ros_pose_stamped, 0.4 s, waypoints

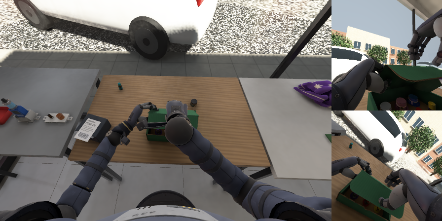R 444 -21 209, 24 0 -97, 97 -3 24, 48, tips 15 15 124, 21 78 125, 4 78 125, -12 79 122, -28 81 109. L 518 49 139, 34 -87 -36, -70 3 -71, 3, tips 15 -40 122, 21 -58 125, 4 -58 125, -13 -59 121, -28 -58 109. Base. Head 0 54. Camera 123 0 706, 58 0 -81, 0 -100 0
right_pose: {position: {x: 0.4441, y: -0.0214, z: 0.2094}, orientation: {x: 0.713, y: 0.691, z: 0.086, w: 0.084}}
right_gripper: {position: 0.0480}
right_thumb: {thumb_x: 0.0149, thumb_y: 0.0154, thumb_z: 0.1240}
right_index: {index_x: 0.0209, index_y: 0.0785, index_z: 0.1253}
right_middle: {middle_x: 0.0040, middle_y: 0.0783, middle_z: 0.1252}
right_ring: {ring_x: -0.0123, ring_y: 0.0789, ring_z: 0.1219}
right_little: {little_x: -0.0275, little_y: 0.0813, little_z: 0.1093}
left_pose: {position: {x: 0.5179, y: 0.0487, z: 0.1393}, orientation: {x: 0.419, y: -0.710, z: 0.557, w: 0.092}}
left_gripper: {position: 0.0030}
left_thumb: {thumb_x: 0.0152, thumb_y: -0.0401, thumb_z: 0.1225}
left_index: {index_x: 0.0210, index_y: -0.0578, index_z: 0.1245}
left_middle: {middle_x: 0.0036, middle_y: -0.0585, middle_z: 0.1245}
left_ring: {ring_x: -0.0126, ring_y: -0.0589, ring_z: 0.1213}
left_little: {little_x: -0.0282, little_y: -0.0578, little_z: 0.1090}
base: {forward: 0.0000, left: 0.0000, turn_left: 0.000}
head: {pan: 0.001, tilt: 0.950}

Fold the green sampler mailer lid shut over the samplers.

right_pose: {position: {x: 0.4481, y: -0.0274, z: 0.1934}, orientation: {x: 0.721, y: 0.679, z: 0.098, w: 0.100}}
right_gripper: {position: 0.0478}
right_thumb: {thumb_x: 0.0149, thumb_y: 0.0147, thumb_z: 0.1240}
right_index: {index_x: 0.0209, index_y: 0.0789, index_z: 0.1253}
right_middle: {middle_x: 0.0035, middle_y: 0.0787, middle_z: 0.1251}
right_ring: {ring_x: -0.0124, ring_y: 0.0787, ring_z: 0.1219}
left_pose: {position: {x: 0.5171, y: 0.0486, z: 0.1399}, orientation: {x: 0.420, y: -0.710, z: 0.557, w: 0.092}}
left_gripper: {position: 0.0003}
left_thumb: {thumb_x: 0.0161, thumb_y: -0.0504, thumb_z: 0.1189}
left_index: {index_x: 0.0204, index_y: -0.0495, index_z: 0.1211}
left_middle: {middle_x: 0.0038, middle_y: -0.0551, middle_z: 0.1232}
left_ring: {ring_x: -0.0125, ring_y: -0.0576, ring_z: 0.1209}
left_little: {little_x: -0.0279, little_y: -0.0569, little_z: 0.1087}
base: {forward: -0.0009, left: 0.0000, turn_left: 0.000}
head: {pan: 0.000, tilt: 0.948}
